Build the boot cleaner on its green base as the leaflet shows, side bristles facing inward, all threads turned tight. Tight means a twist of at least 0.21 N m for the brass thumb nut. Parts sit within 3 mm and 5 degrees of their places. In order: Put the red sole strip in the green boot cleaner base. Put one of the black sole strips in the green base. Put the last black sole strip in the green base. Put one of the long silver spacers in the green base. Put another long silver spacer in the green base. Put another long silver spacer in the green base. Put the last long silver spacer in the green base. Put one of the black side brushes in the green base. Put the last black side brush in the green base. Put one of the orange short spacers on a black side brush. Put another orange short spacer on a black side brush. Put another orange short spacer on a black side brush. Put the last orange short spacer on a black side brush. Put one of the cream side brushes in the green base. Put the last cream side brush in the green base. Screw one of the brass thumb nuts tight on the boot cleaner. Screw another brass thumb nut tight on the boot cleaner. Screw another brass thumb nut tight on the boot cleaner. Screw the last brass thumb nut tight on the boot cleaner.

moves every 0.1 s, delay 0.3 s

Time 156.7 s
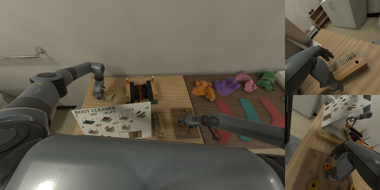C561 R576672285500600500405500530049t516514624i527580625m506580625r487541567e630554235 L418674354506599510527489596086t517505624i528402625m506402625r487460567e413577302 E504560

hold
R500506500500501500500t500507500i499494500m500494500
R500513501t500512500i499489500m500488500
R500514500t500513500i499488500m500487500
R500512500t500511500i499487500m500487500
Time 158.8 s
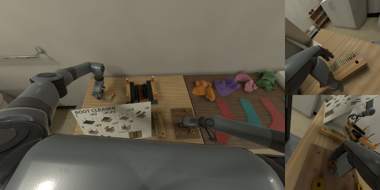C561 R576679285500600500405500531009t515533623i525559625m506558625r487541559e630561236 L418674354506599510527489596086t517505624i528402625m506402625r487460567e414577302 E504560

R457481521500493501500
R453481523500492501500t503517494i499490496m500492496r500501499
R453482523500492501500
R452482523500492501500
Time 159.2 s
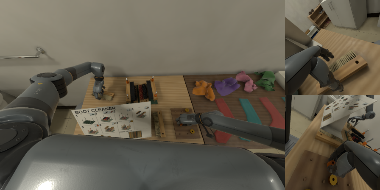C561 R567672289500600500403500526010t516532623i525559625m506558625r487542557e630561238 L418674354506599510527489596086t517505624i528402625m506402625r487460567e413577302 E504560

R452481523501492501500t503519493i499489496m500491496
R452481523501492501500t503521493i499488496e484523533
R452482523500492501500t503522492m500490495e481522536
R452482523500491501500
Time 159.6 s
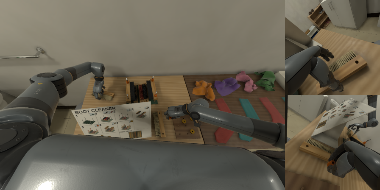C561 R547665299499600500401499515010t516532623i525559625m506558624r486543556e627571246 L418674354506599510527489596086t517505624i528402625m506402625r487460567e413577302 E504560

R452481522500492501500t504521492
R452481522500492501500t504520493
R453481522500492501500
R452481523501492501500
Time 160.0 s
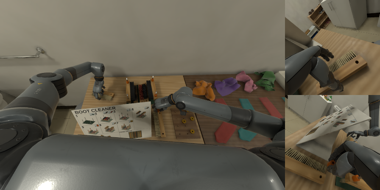C561 R527657309498600500400498502009t516533623i525559625m506558625r486543556e619581260 L418674354506599510527489596086t517505624i528402625m506402625r487460567e413577302 E504560

R452482523500492501500m500491496
R452482522500492501500
R453481522500492501500
R453481522500492500500t503519494
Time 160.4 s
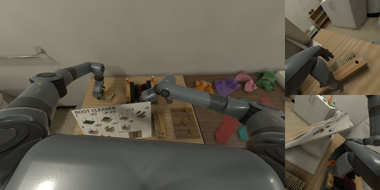C561 R506649319497600500401497490009t516533623i525559625m506558624r486543556e605586277 L418674354506599510527489596086t517505624i528402625m506402625r487460567e413577302 E504560

R458485519500493500500
R464489516501494501500
R477498511501496501500i499489496m500492496
R489506506
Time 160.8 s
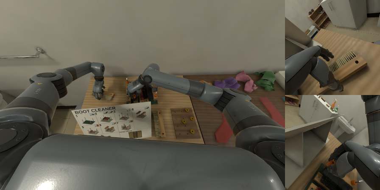C561 R486641328497600499403496478009t516533623i525559625m506558625r486543556e586586292 L418674354506599510527489596086t517505624i528402625m506402625r487460567e413577301 E504560

R497507502500499500500
hold
hold
Rt503518494
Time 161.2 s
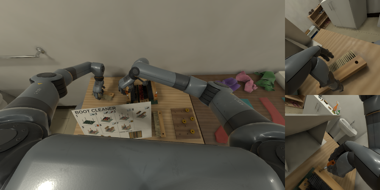C561 R475640333496600499404496471010t516532623i525559625m506558625r486543556e574585297 L418674354506599510527489596086t517505624i528402625m506402625r487460567e414577301 E504560

hold
R501503500
R502507499500500499500
R501509499
R500508500
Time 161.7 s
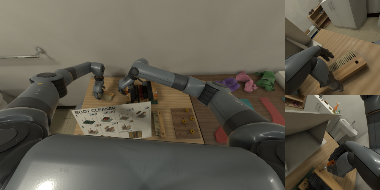C561 R475641334496600499404496471010t516532623i525559625m506558624r486543556e573585298 L418674354506599510527489596086t517505624i528402625m506402625r487460567e414577302 E504560

R500505500
hold
hold
hold
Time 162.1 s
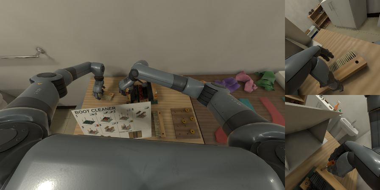C561 R475644334497600499404497471010t516532623i525559625m506558624r486543556e572586297 L418674354506599510527489596086t517505624i528402625m506402625r487460567e413577302 E504560

R500507500
R500516500
R500526500
R500530500
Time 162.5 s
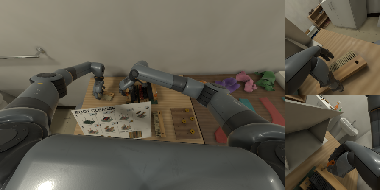C561 R475645334497600499404497471010t516532623i525559625m506558624r486543556e572586297 L418674354506599510527489596086t517505624i528402625m506402625r487460567e413577302 E504560

R500526500
R500518500
R500509500
hold
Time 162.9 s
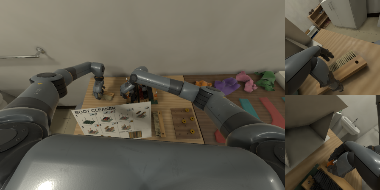C561 R475656333497600498404497471010t516532623i525559625m506558624r486543556e570590295 L418674354506599510527489596086t517505624i528402625m506402625r487460567e414577301 E504560

hold
L501508500t500497500i500503500m500502500
L501516500500499501500t500495500i500504500m500505500
L501517500t500499500i500501500m500500499
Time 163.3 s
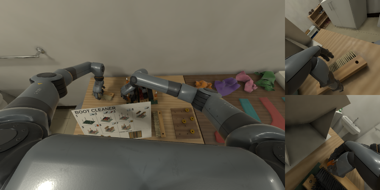C561 R475659334497600499404497471010t516532623i525559625m506558624r486543556e568591294 L418674354506599510527489596086t517505624i528402625m506402625r487460567e413577302 E504560

L501514501t500491501i500504501m500504500r500500499
L500508500501500500500t500499500i500501500m500502500r500501500
Lt500493500i500503500m500504500r500500499
Lt501488500i500506500m500507500r500500497
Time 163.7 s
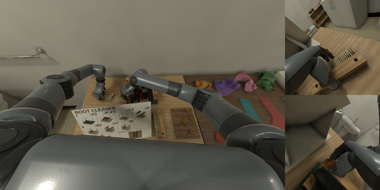C561 R475659334497600499404497471010t516532623i525559625m506558624r486543556e568591294 L418680354505599510527489596080t517502624i528405625m506404624r487460567e418581302 E504560

Lt500502499i500499499m500501500r500499500
Rt502514496i499492497m500495498 Lt500503499i500500499m500502500r500500501
Rt501505499i500497499m500498499 Li500503499m500505500
Rt500499500i500501500m500501500 Lt500502500i499506500
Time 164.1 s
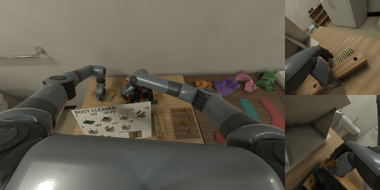C561 R475659334497600499404497471010t516532623i525559625m506558624r486543556e568591295 L418681354505599511527488596066t517493624i527410625m506409624r487460565e420582302 E504560

Rt500499500i500501500m500501500 Li499507500m500505500
Rt500498500i500502500m500502500 Li499507500m500499500
Rt500498500i500502500m500502500 Li499506500
Rt500495500i501507500m500507500r500499502 Lt500495500i500502500m500502500
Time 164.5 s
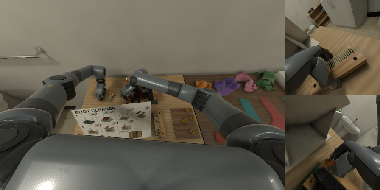C561 R475659334497600499404497471013t516531624i525561625m506559625r486543556e568591295 L418681354505599511527488596068t517497623i527413624m506413624r487460566e420582302 E504560

Rt501490500i501512500m500513500r500499505 Lt501480500i499507500m500510499r500500498
Rt501492500r500497506 Lt502466497i499514499m500517498r500500497
Ri501506500m500507500r500498506 Lt503461494i498520498m500518497
Rr500499505 Lm500517496r500500497
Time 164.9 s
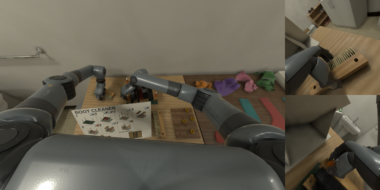C561 R475659334497600499404497471021t516527624i525565625m506564625r487542557e568591294 L418681354505599511526488596065t517497624i527417624m506414624r487460566e420582302 E504560

Rr500500504 Lt503461493i498522497m500519496r500500497
L500499500
L500493500500499500500r500500497
R500499499 L501484500500497500500
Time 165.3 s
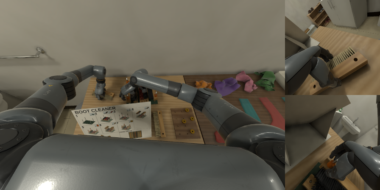C561 R475659334497600499404497471036t517521624i526573625m506573625r487540564e568591294 L418681354505599511527488596060t516493624i527417625m506417624r487460563e420582302 E504560

Re501496502 L504470500500492500500
R501498499 L508459499500488500500t504461492r500499498
R501492500 L514458499500484500500
R500484500 L519463500500482500500
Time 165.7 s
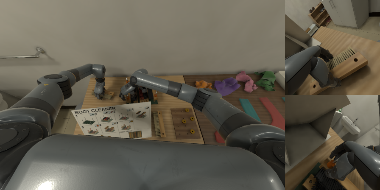C561 R475659333497600499404497471036t517520624i526573625m506573625r487540566e568591294 L418677354505599511523489597060t516493624i527417625m506417625r487460559e417580302 E504560

R500470501 L521470500500481500500r500499499
R504460500 L522476500500481500500
R519462499 L523479499500481500500
R536472498 L524481499500481500500
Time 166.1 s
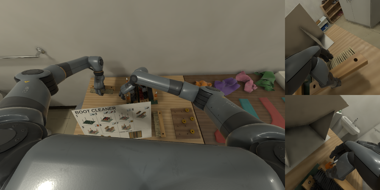C561 R475654333497600499404497471036t517520624i526573625m506573625r487540566e570590295 L425660354502599511500489599060t516493624i527417625m506417625r487459558e408572300 E504560

R549484497 L525482499500480500500
R554492496500500499500 L526484499500481500500
R556496496e542490482 L525484499500481500500t505461493r500499499
R555496497 L523484499500481500500
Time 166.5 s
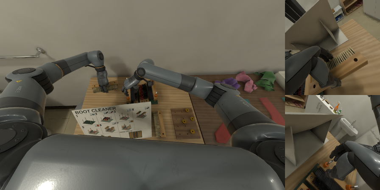C561 R485640333497600499404497471036t517520624i526573625m506573625r487540566e580585296 L434651354498599511472489595060t516493624i527417625m506417625r487458557e406569299 E504560

R555497497 L523484500500481499500
R555497496500500499500 L524484500500481499500
R555496496 L524483500500481500500
R555496497 L524483499500481500500
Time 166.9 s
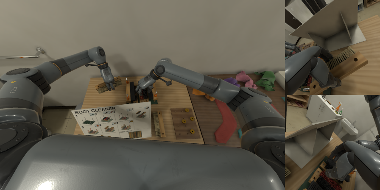C561 R509638332498600500404498471036t517520624i526573625m506573625r487540566e598581288 L444644353495599509446490583060t516493624i527417625m506417625r486457556e403568298 E504560

R555496497499500499500e525482478 L524483499500481500500
R553497496 L523484499500481500500
R549498497500500498500 L523484500500481499500
R541501497 L523484500500481499500
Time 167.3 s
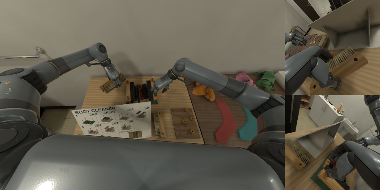C561 R532636330499600500404499471036t517520624i526573625m506573625r487540566e611576277 L454637353493600506424491565060t516493624i527417625m506417625r486457556e401567297 E504560

R526506498 L524485500501481499500
R512510499 L524486500501481500500
R503507500 L522490500500482500500
L521494500500481499500
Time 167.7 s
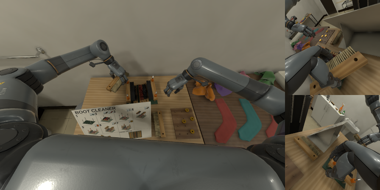C561 R552636329500600500404500471036t517520624i526573625m506573625r487540566e620570268 L464631353492600503409491541060t517493624i527417625m506417625r486457556e399566296 E504560

R500500500 L520500500500481499500
L518507499500482499500
L514518499500484500500
L509527500501487500500
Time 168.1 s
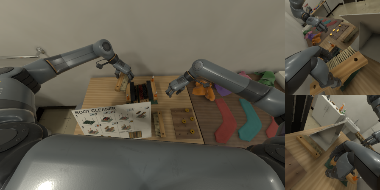C561 R554639329501600500404500471036t517520624i526573625m506573625r487540566e620570267 L474627353492600501401492514060t517493624i527417625m506417625r486457556e398564295 E504560

L504525500501491500500
L501517500
L500508500500498499500
hold
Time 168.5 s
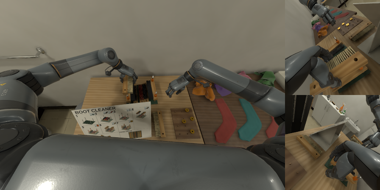C561 R554639329501600500404501471036t517520624i526573625m506573625r487540566e620570267 L479636353492600498401492492060t517493624i527417625m506417625r486457556e399567295 E504560

L500499499500500500500
hold
hold
L500502500
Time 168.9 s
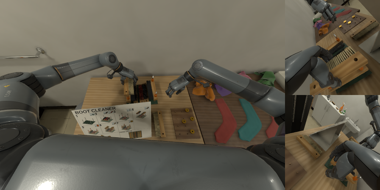C561 R554639329501600500404501471036t517520624i526573625m506573625r487540566e620570267 L480639353493600498401493489060t517493624i527417625m506417625r486457556e399569294 E504560

L500505500
L500507500
L500507500
hold
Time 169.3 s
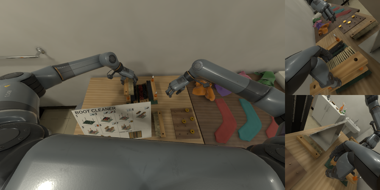C561 R554639329501600500404501471036t517520624i526573625m506573625r487540566e620570267 L479640353492600498401492489060t517493624i527417625m506417625r486457556e399569294 E504560

hold
hold
L500502499
L501505499
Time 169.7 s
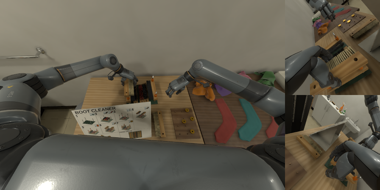C561 R554639329501600500404501471036t517520624i526573625m506573625r487540566e620570267 L479642353492600498401492489060t517493624i527417625m506417625r486457556e400571294 E504560

L501510500
L500513500
L500509500
L500503500
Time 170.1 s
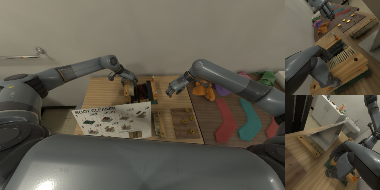C561 R554639329501600500404501471036t517520624i526573625m506573625r487540566e620570267 L480644353492600498401492489060t517493624i527417625m506417625r486457556e400571294 E504560

hold
hold
hold
L500503500
L500508500
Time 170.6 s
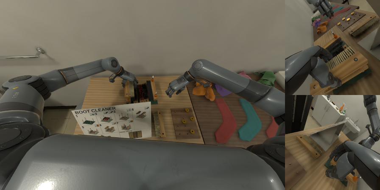C561 R554639329501600500404501471036t517520624i526573625m506573625r487540566e620570267 L480648353492600498401492489060t517493624i527417625m506417625r486457556e401573294 E504560

L500510499
L500508499
hold
L500501500
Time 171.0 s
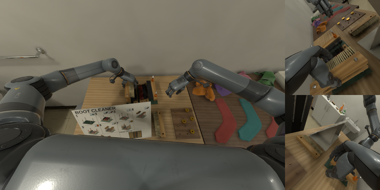C561 R554639329501600500404501471036t517520624i526573625m506573625r487540566e620570267 L480650353493600498401492489060t517493624i527417625m506417625r486457556e402574294 E504560

hold
hold
R498498496t500498500i500502500m500502500 Lt503470496i499516498m500514497
R495498491500501500500t500492500i501508500m500508500 L500498500t501490500i500506500m500505499
R490504482500503500500t500487500i501513500m500513500 Lt500501500i500499500m500499500
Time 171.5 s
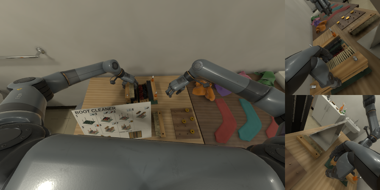C561 R554639329501600500404501471036t517520624i526573625m506573625r487540566e620570267 L480652353492600498401492489060t517493624i527417625m506417625r486457556e403575294 E504560

R485512474500504500500t500483500i502516500m500517500 L500497499t500501500i500499500
R482518468500505500500t500482500i502517500m500518500 L500492499500499499500t500501500i500498500m500498500
R480521465500506500500t500487500e506502484 L498484500500497499500t500501500i500498500m500498500
R480524464500506500500 L490473501500494499500t500504500i501494500m500494500r500501502e485481495
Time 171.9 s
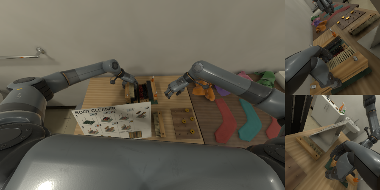C561 R551639325501600500404501473050t517514624i527580625m506580625r487540566e621570265 L480652353493600498401492489062t517495624i527416625m506416625r486457556e403575294 E504560

R480526464500506501500 L479464502501491498500t500508500i501490500m500490500r500501505
R480527465501506501500 L465467504501490498500t500506500i501491500m500491500r500501505
R481528467501505500500 L454477504500490498500r500501505
R482531469500505500500 L447486506500490497500r500501505
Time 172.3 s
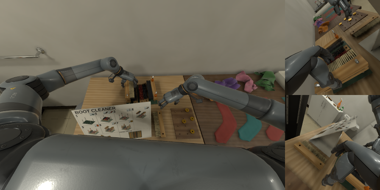C561 R543648311501600500402501481085t517496624i528597625m506598625r487540566e623571258 L478645353494600498401494484068t517497624i527413625m506413625r486457557e399571293 E504560

R484533473500504500500 L445493507500491498500t500499500r500501505
R489533481500503500500 L444498507500492498500
R494529489 L444500507501492498500
R498522495 L445502507501492499500
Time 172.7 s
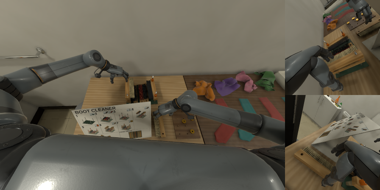C561 R535660297500600500401500489085t517496624i528597625m506598625r487540566e623578252 L460634356498600499405497470083t517503624i528404625m506404625r487459563e388563284 E504560

R500514498 L446503507501492499500
R500507500 L451504506501492499500
L458506504501493499500
L472507503500495499500
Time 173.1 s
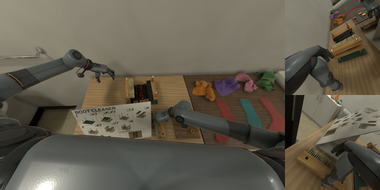C561 R532672291500600500400500492085t517496624i528597625m506598625r487540566e620586249 L436633359501600500409500458082t517502624i528404625m506404625r487459566e383560275 E504560

L485508501500497500500
L495505501
hold
hold
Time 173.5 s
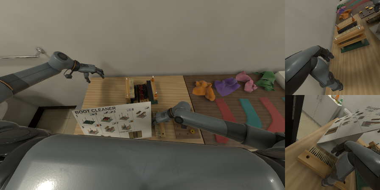C561 R532674291500600500400500492085t517496624i528597625m506598625r487540566e619587249 L419636361503600501414503449082t517502624i528404625m506404625r487459566e381561271 E504560

L500500500500499500500
hold
L500500499500500500500
R500501500t500502500i500499500m500498500
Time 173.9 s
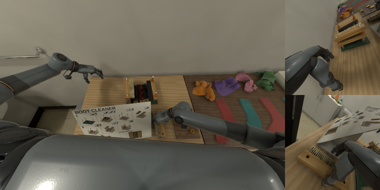C561 R532674291500600500400500492085t517496624i528597625m506598625r487540566e619586249 L417637361502600501415503448082t517502624i528404625m506404625r487459566e381561270 E504560

R500508500500501501500t500504500i500497500m500496500 L500500500
R500514500t500504500
R500516500t500499500i500502500m500500499
R499513500t500507501i500498500m500497500
